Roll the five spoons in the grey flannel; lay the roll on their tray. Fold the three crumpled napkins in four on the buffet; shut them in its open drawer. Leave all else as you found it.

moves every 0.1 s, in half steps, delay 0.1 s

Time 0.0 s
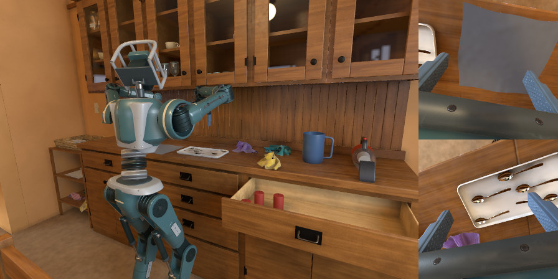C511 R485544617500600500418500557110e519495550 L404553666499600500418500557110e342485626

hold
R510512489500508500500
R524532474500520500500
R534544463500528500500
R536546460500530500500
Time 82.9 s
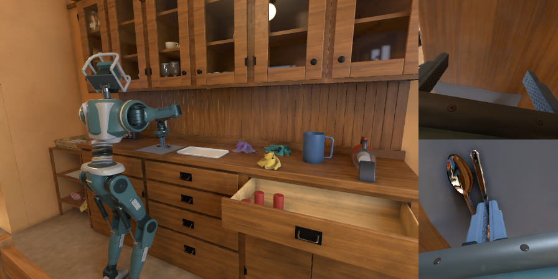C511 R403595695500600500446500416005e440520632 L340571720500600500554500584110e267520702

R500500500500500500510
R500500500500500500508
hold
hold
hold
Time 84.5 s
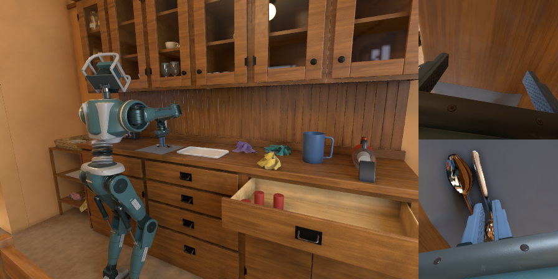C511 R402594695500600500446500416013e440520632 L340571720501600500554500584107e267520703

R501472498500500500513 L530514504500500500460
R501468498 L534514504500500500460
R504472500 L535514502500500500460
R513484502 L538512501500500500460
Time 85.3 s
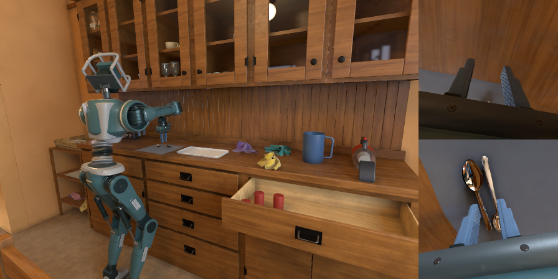C511 R407586695501600500446500416026e442516631 L356576721500600500554500584035e282522708

R542498510 L580518500
R544498511 L585520500501502498500e583500508
R544498511500502500500 L585520500e581500503
R542500510 L580518500e581508498
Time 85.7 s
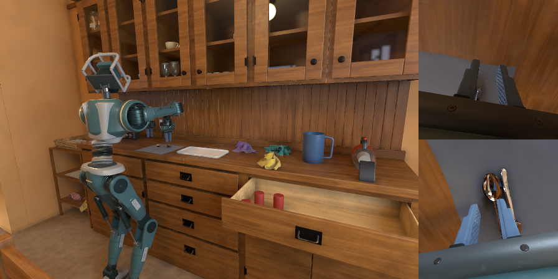C511 R416586698501600500445500417026e443517629 L373581721500600499555500584026e299523711

R540500509502502501500 L577518498500502500500
R534500508 L567514500
R528500507 L556512499
R520506505 L541516498503502499500
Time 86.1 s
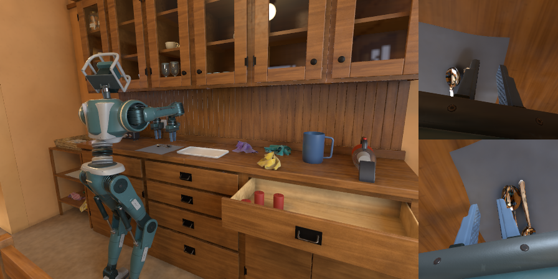C511 R424586700500600500444500417026e445518628 L390584721500600499556501583026e315525709

R516512504500502500500 L530520497503504499500
R512520504 L521522497500504500500
R510522503 L517524497500504500500
R506520501 L512520499
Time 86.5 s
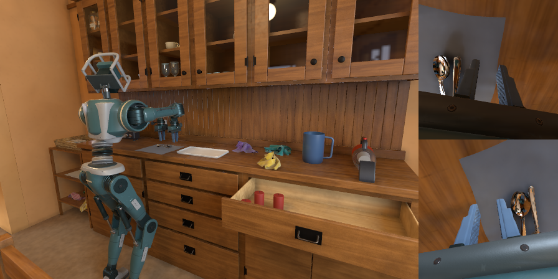C511 R428588700500600500443500418026e445519628 L397588720500600500558500582026e323527707

R504514502 L508514497500502500500
hold
hold
hold
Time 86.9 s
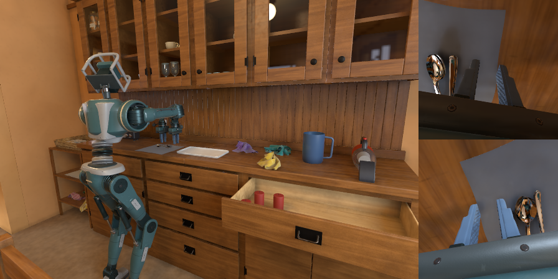C511 R429592701500600500443500418026e445521629 L399592720500600500559500581026e325529707

R502504501 L500502500
R502508501 L500508500
R500512500 L500512500
R500514500 L500514500
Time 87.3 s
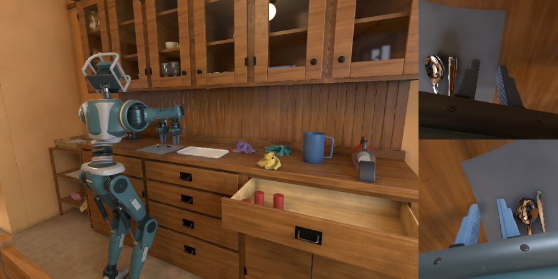C511 R429593701500600501443500418026e445522629 L399593720500600500559500581026e325529707

R500516500 L498514499
R500514500 L498514499
R501512503 L498512499
R501510503 L500510500
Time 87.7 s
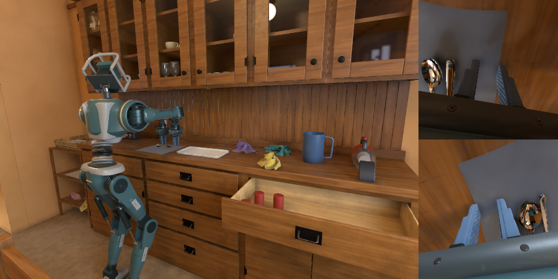C511 R429596701500600500443500418026e444523629 L399596720500600500559500581026e325531706

hold
hold
hold
R500502500 L500500500
R500504500 L500504500
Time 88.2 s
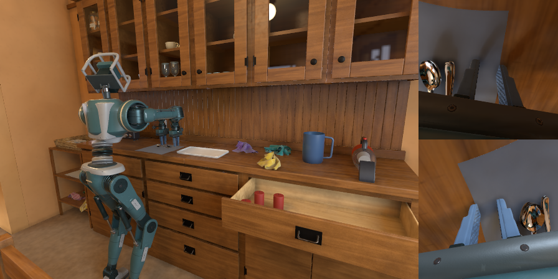C511 R429597701500600500443500418026e444524629 L399596720500600500559500581026e325532706

R500508500 L500506500
R500508500 L500508500
R500510500 L500508500
L500508500
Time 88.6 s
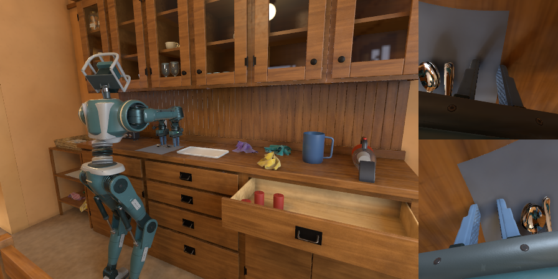C511 R429597701500600501443501418026e444525629 L399597720500600500559500581026e325532706

L500510500
hold
hold
R500508500
R500508500499500502494 L500508500500500500494
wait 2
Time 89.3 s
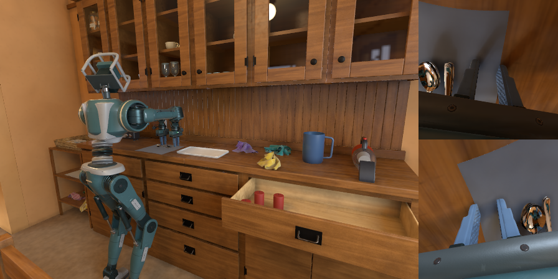C511 R429597701500600501443500418022e443525630 L399597719500600500559500581024e325532706

L499508502
R501510498498500499494 L499508502500500500494
hold
hold
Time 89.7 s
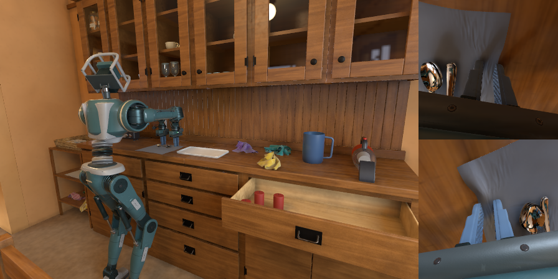C511 R429597701500600501443500418015e443525630 L399597719500600500559500581015e325532706

hold
R501508498499500502495 L499508502500500500495
hold
R498510499
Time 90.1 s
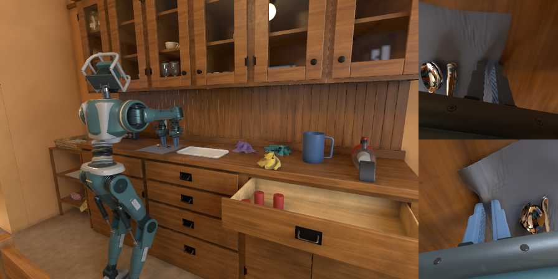C511 R429597701500600501443500418010e443525630 L399597719500600500559499581011e325532706

hold
R501510498498500499497 L499508502499500502497
R501510498498500499497 L499510502499500502497
R501510498499500502497 L499510502500500500497
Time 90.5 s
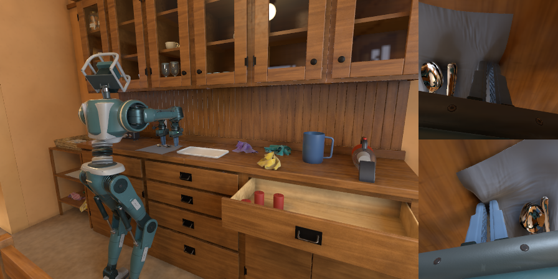C511 R429597701500600501443501418006e443525630 L399597719500600500559500581006e325532706

L497508501
hold
hold
R501508498 L497510501
hold
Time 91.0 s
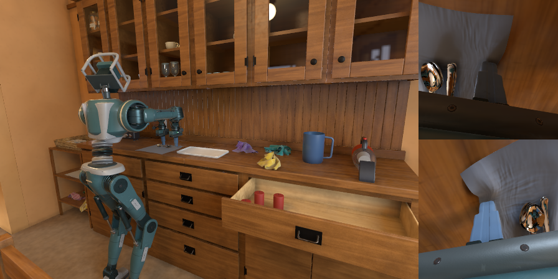C511 R429597701500600501443500418000e443525629 L399597720501600501559499581000e325532706

hold
R501510498
hold
L497508501
hold
hold
L497510501
hold
hold
hold
hold
hold
hold
hold
R501508498498500499500 L497508501
hold
R501510498
L497510501
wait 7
R501508498 L497508501
hold
R501510498
L497510501
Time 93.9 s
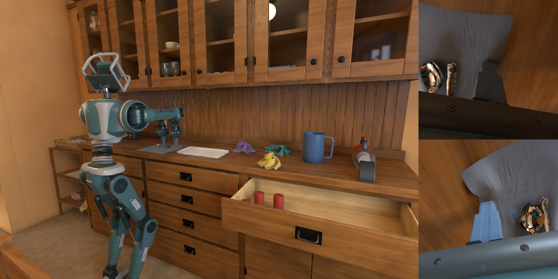C511 R429597701500600501443501418000e443525630 L399597720501600501559499581000e325532706

hold
hold
hold
hold
hold
R501508498
L497508501
R501510498
hold
hold
L497510501
R501508498
hold
R501510498
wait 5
R501506498 L498506499
R499502497 L496502498
R498498495 L496496498
R498492495 L496492496
